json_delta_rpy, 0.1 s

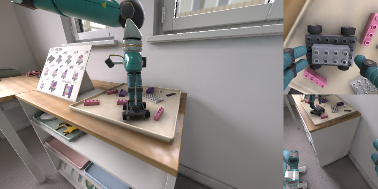R 364 -303 295, 22 82 -52, 97 -23 5, 126, tips 0 -75 146, 12 74 147, -12 74 147. L 403 273 76, 0 0 -100, 68 73 0, 74, tips 0 46 145, 12 -45 146, -12 -45 146. Base. Head 38 22. Camera 172 57 211, 73 57 -37, 62 -79 0

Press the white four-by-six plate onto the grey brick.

{"left": {"position": {"x": -0.2, "y": 0.1, "z": 2.1}, "grip": 0.62}}
